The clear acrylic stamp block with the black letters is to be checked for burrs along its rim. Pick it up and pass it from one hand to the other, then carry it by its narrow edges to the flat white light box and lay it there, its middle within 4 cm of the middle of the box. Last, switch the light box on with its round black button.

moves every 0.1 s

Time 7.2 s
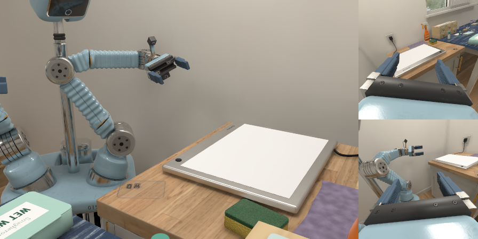C518 R381548471588507547547498412094e314539521 L495548517548507412418539458094e393549542

R500499501 L500499501
R506500498500501501500
R515502492499502502500
R527505485499504503500
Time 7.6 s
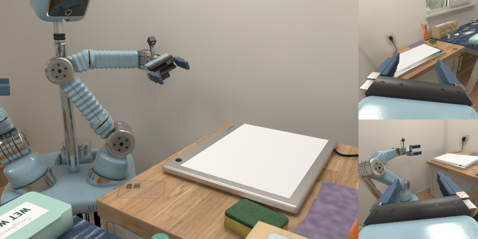C518 R385549468589509545545498411094e314539520 L495548517548507412418539458094e392549542

R537508478499506505500
R543509474499507506500
R545510474499507506500
R545511473499508506500
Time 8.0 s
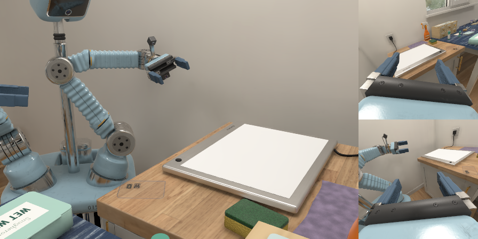C518 R402554457591517537537501407094e320540512 L495548517548507412418539458094e392549542

R544511473498508506500
R544512473498508506500
R544512473499508506500
R544513472499508506500
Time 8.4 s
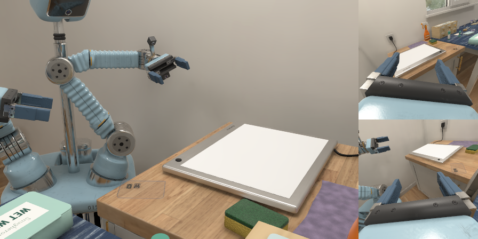C518 R419559447593525528529502404094e330541503 L495548517548507412418539458094e392549542

R543513473498508506500
R543514472498508505500
R542515472498508505500
R542515472499508506500
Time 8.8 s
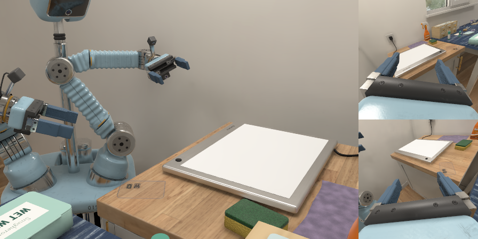C518 R438566434593534517517502402094e342545494 L495548517548507412418539458094e392549542

R542516472499508506500
R541517473499508506500
R540518473498508506491
R540519472498508506500
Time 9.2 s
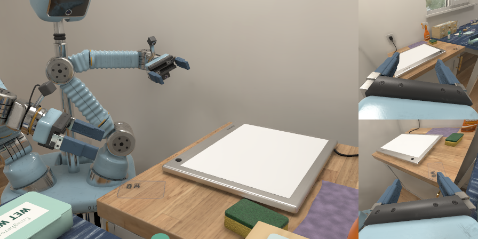C518 R456574422590542507507501400086e357552486 L495548517548507412418539458094e392549542

R539521472498507505500
R534521474499506505500
R529520478499506504500
R523516482
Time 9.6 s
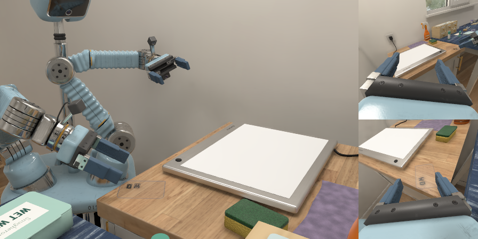C518 R468582413588548500500501400085e372564478 L496548517548507412418539458094e392549542

R517513487
R512510490
R507505494
R503502497
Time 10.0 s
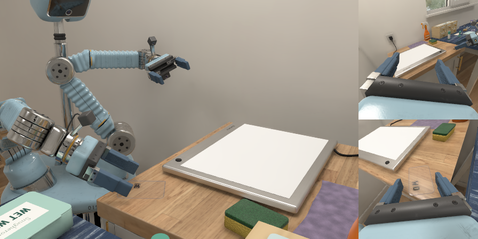C518 R474587408587548499498500400085e379573474 L496548517548507412418539458094e392549542

hold
hold
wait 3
R499496501
hold
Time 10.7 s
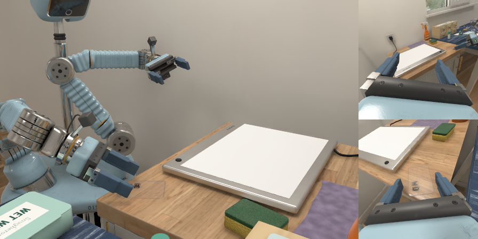C518 R474587408588548498498500400085e379574474 L496548517548507412418539458094e392549542

hold
hold
R499499501
R499502501
R499503501
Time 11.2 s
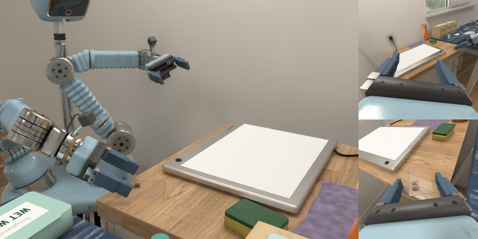C518 R474587408588548499498500400085e379574474 L495548517548507412418539458094e392549542

R499503501
R499502501
R499502501
R499502500
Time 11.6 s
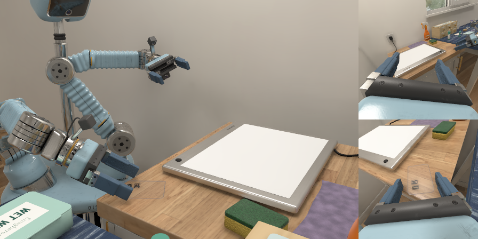C518 R474589408588548499498500400085e378573474 L496548517548507412418539458094e392549542

R499502500
R500502501
R500502501
R500498501
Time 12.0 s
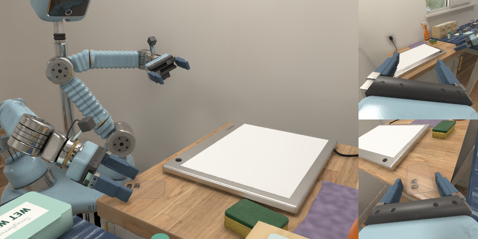C518 R474590408588548498498500400085e378573474 L495548517548507412418539458094e392549542

hold
hold
hold
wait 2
R499499501500500500471
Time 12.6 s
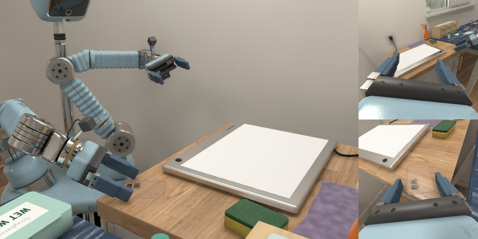C518 R474590408588548498498500400085e378573474 L496548517548507412418539458094e392549542

hold
hold
hold
hold
hold
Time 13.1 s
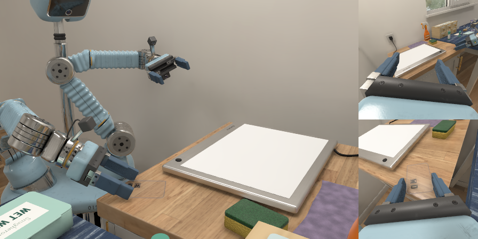C518 R474590408588548498498500400067e378573474 L495548517548507412418539458094e392549542

R499494503 L500499497502503500500
R497489506 L500499492506506501500
R496483511 L501499488509509501500
R496480517500498500500 L501499484511512501500
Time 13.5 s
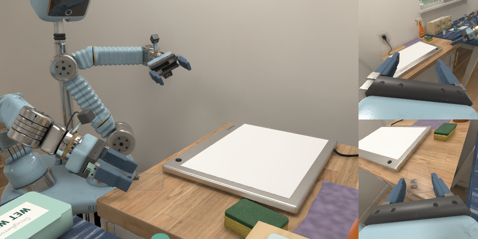C518 R473585411588548499498500400067e377570476 L496548513539516409414541471094e396547544

R498478525500493500500 L501499483512514502500
R500478532500490500500 L501499483513514502500
R501480537500488500500 L501500483513513501500e525488502
R502483540500488500500 L500500483512513501500
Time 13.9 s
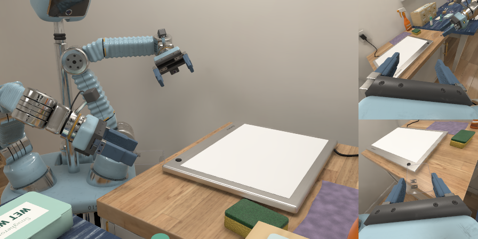C518 R474577424587549511513500401067e375564480 L497549505520535408410542497094e406541547

R503486539500488500500 L500500483512513502500
R504487541500488500500 L500500483513514502500
R505489540500488500500 L500500484513514501500
R505490541500487500500 L500500484512514501500
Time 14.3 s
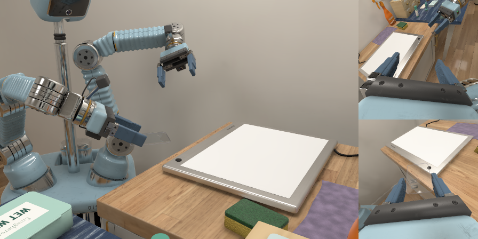C518 R476573441584549525529500404067e374560484 L497550498501552415410538523094e417537548

R505491540500488500500 L500501484512513502500
R505492540500488500500 L500501484512513502500e530494497
R505493541500488500500 L499501485512513501500e531496496
R505493540500488500500 L499502485512514501500e532497497
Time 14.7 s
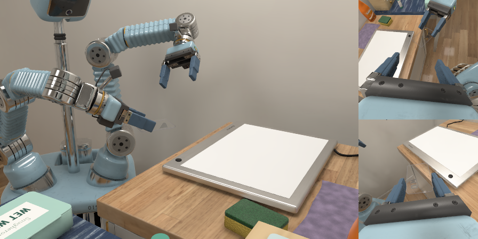C518 R478570458578549539545500411067e375557488 L497551491483567427416530546094e430534548

R504494535500489500500 L499503485513514502500
R504495529500491500500 L498504485513513502492
R503497521501494500500 L497505486512513501500
R501497515501496500500 L496506486512514501500
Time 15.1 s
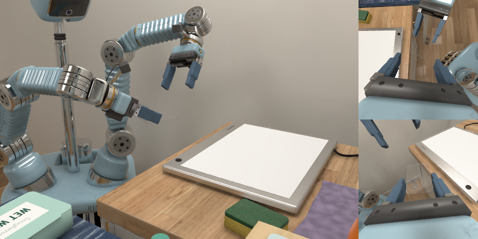C518 R480569468573549548555500416067e377556490 L497553485470577444426518564086e444534547

R500498508 L496507487512513502500
R499498503500499500500 L496508489512513502500
L495508492510511501500
L495508494508509501500
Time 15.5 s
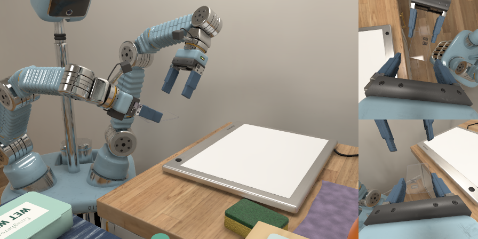C518 R481569470572549549556500417067e377556491 L495558480459585466440503580086e460536548

L493507496505506500500
L494508497502503500500e510502505
L494504498e504501504
L497501499e502501501
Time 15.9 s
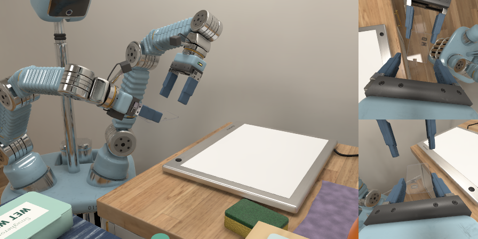C518 R480569470572549549556500417067e377556491 L494561479457586471443500582086e465538549

Le501500499
hold
hold
hold
L498497502
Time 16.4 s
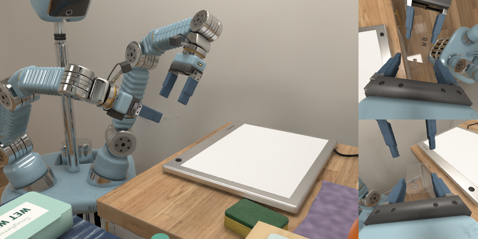C518 R480569469572549549556500417067e377557491 L494561479458586471443500582086e465538549

hold
hold
L498498501
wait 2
L497503499500501500500
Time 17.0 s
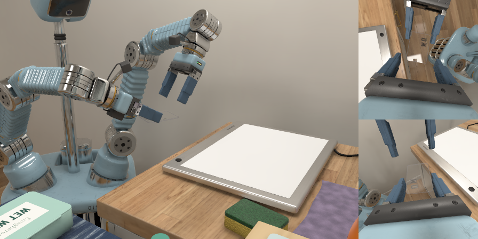C518 R480569470572549549556500417067e377557491 L493560479458586471443500582086e465537549

L495509498
L493514496500501500500
L492515495500501500500
L492514496
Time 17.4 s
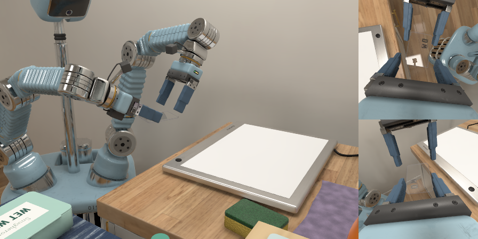C518 R480569469572549549556500417067e377557491 L491567477457586472445500583086e462537549

L493511497
L494507498
L496504499
hold
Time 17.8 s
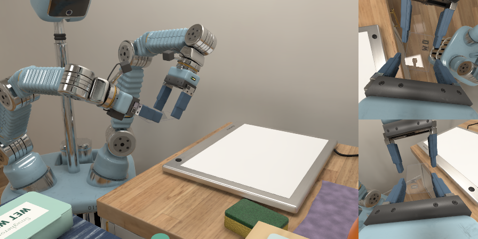C518 R480569470572549549556500417067e377557491 L489570476457586472445500583086e459536548

L499499500
hold
L499499501500500500470
hold
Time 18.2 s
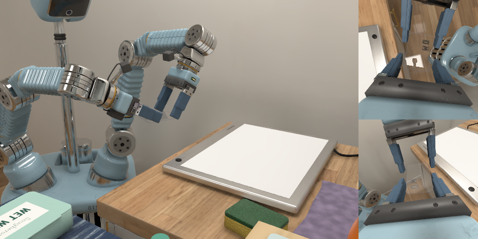C518 R480569470572549549556500417067e377557491 L489570475457586472445500583071e459536548

hold
hold
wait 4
R499498501499500500523
hold
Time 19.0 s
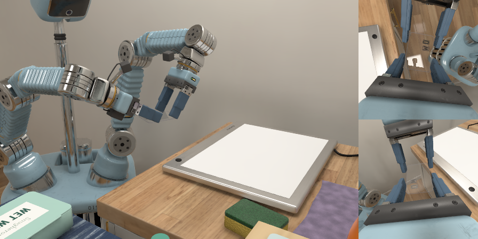C518 R480569470572549549556500417074e378557491 L489570475457586472445500583067e459536548

hold
hold
R496498499 L504496503
R490496496 L513494507500499499500
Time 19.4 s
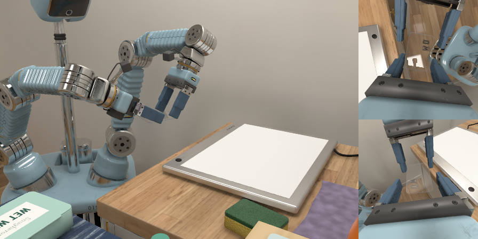C518 R480569469572549549556500417090e377556491 L490570476457586472445500583067e460536548

R481494492 L525492508500495500500
R472492490 L535490505500488500500
R466492490 L542490500500484500500
R463491492 L544490495499482499500
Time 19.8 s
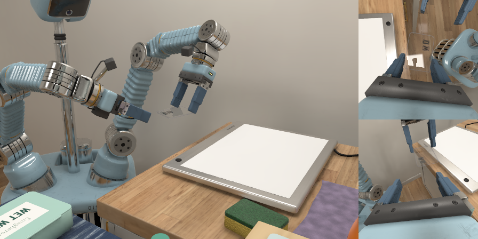C518 R470567465572549549556500417090e370553490 L503567477461586467434499575067e473540552

R466492494 L544492491499482500500
R470493496 L543494486499481500500
R477495498 L543498482500481500500
R484496499 L542500481500482499500
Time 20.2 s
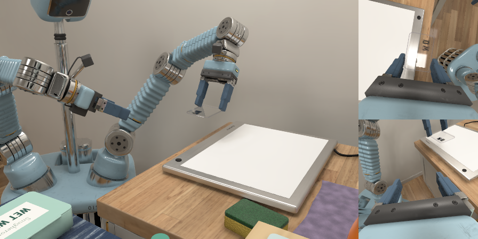C518 R458564463572549549556500417090e360549492 L522565472471586457416499554067e491551551

R490497500 L541504480500482499500
L540507479499482499500
L538510478499482499500
L536515478500482499500
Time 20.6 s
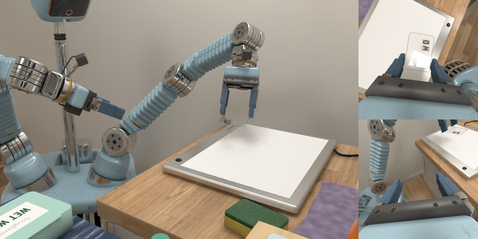C518 R455564463572549549556500417090e359548492 L540569463483586451405499531067e499559540

L531518480500483499500
R498498501 L524519484500485499500
L517518489500488499500
L512517492500492499500e505505506
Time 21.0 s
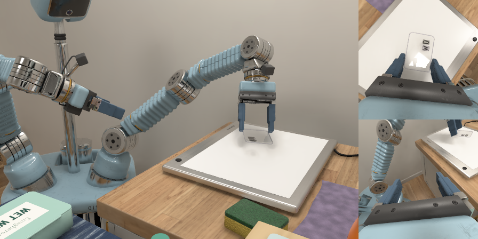C518 R455564463572549549556500417090e358548492 L550577456494586449401499511067e502563535

L507512495499496499500
L504508498
L501503499
hold
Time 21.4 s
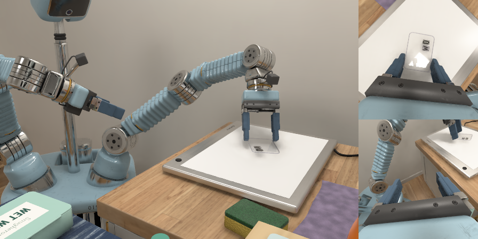C518 R455564463572549549556500417090e358548492 L554583454497586448400500506067e504564537

hold
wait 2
L499498501
L499499501
L499501501
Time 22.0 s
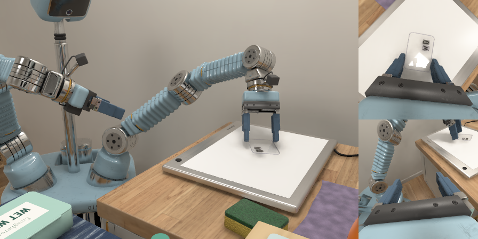C518 R455564463572549549556500417090e359548492 L554583454497586448400500506067e504564537

L499502501
L498502501
L498501501
L499501501
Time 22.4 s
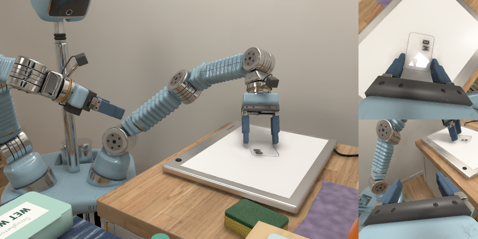C518 R455564463572549549556500417090e359548492 L553585454497586448400500506067e504563538

L499502500
L499502500
L499501501
L499498501
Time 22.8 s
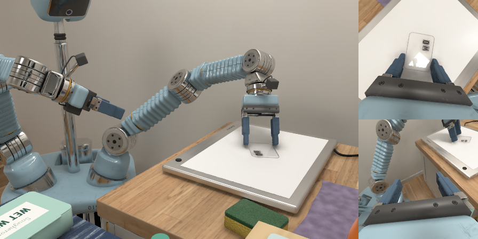C518 R455564463572549549556500417090e359548492 L553586454497585448400500506067e504563539

hold
hold
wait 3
L499498501500500500519
hold
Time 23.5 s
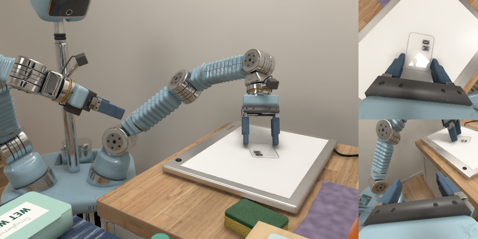C518 R455564463572549549556500417090e359548492 L554586454497586448400500506068e504563539

hold
hold
hold
hold
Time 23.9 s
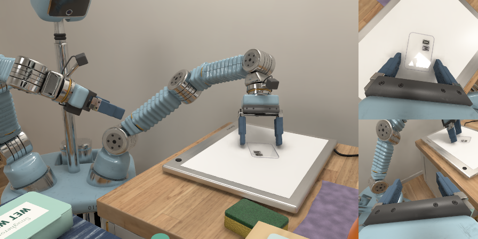C518 R455564463572549549556500417090e359548492 L554586454497586449400500506086e504563539

hold
L496490500
L490482500
L480477496501502499500
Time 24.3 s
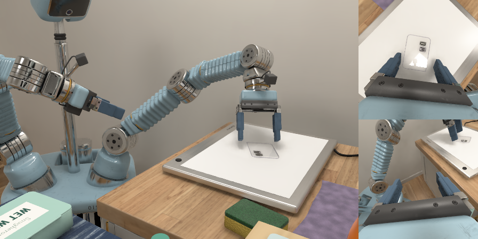C518 R455564463572549549556500417090e359548492 L551581454497586449400500506086e503563538

L469476491501504499460
L459479486502507499460
L452484483503509500460
L450490481503510500460
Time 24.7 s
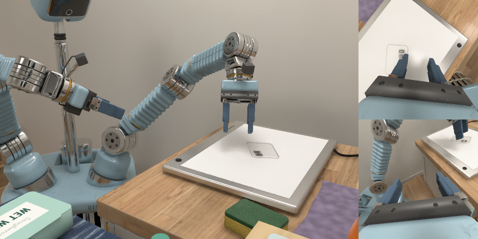C518 R455564463572549549556500417090e359548492 L534574447492588452401500516044e498558535

L449494480502510500460
L449498479502510499463e493497492
L449502479503510499500
L450507479503510499500
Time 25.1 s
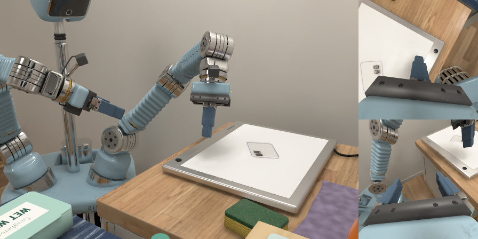C518 R455564463572549549556500417090e359548492 L513575438487590457405501531000e494556531

L452511480502510500500
L461515485502508500500
L472516489501506500500
L484513494
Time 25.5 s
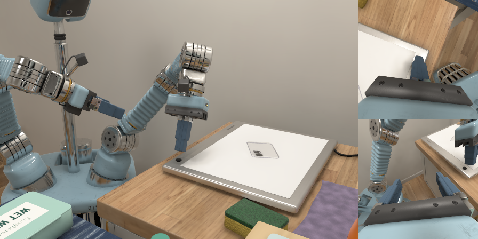C518 R455564463572549549556500417090e359548492 L498582432483591461409500540000e492556528

L492510498500501500500
hold
L499500501
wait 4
L500498500
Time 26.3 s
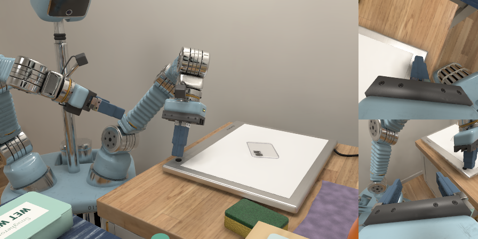C518 R455564463572549549556500417090e359548492 L497584432483591461409500541000e492556529

hold
hold
hold
L499499501
L499500501
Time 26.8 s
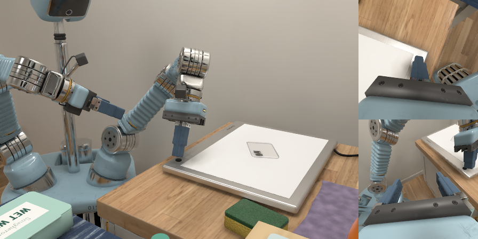C518 R455564463572549549556500417090e359548492 L498584431483591461409500541000e492556529

L499501501e504504499
L499502501e505504499
L500502501e503502499
L499501500
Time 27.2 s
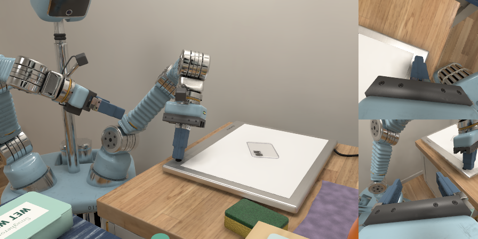C518 R455564463572549549556500417090e359548492 L498586431483591462409500541000e493557529

L499501501
L499502501
L499502501
L499504501
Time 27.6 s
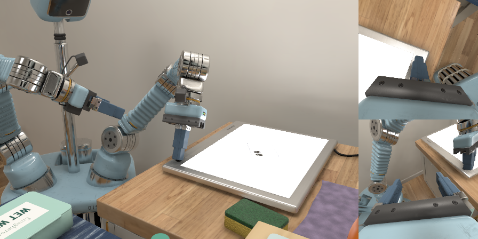C518 R455564463572549549556500417090e359548492 L498586431483591461409501541000e493556530

L499498501500500500500
hold
hold
hold
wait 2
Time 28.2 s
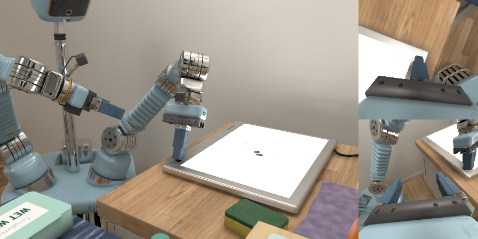C518 R455564463572549549556500417090e359548492 L498586431483590461409500541000e493556530

hold
L498494502
L497487505
L495478509
L493471513500501500540
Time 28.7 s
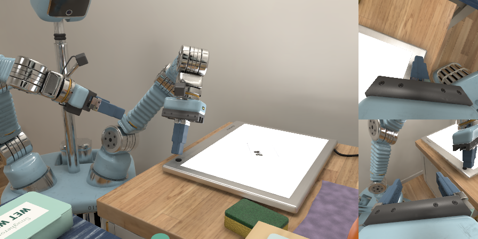C518 R455564463572549549556500417090e359548492 L497582433483591461409500541000e492555530

L490466519501501500540
L488464523501500500540
L487468524500500500540
L488476522500500500540
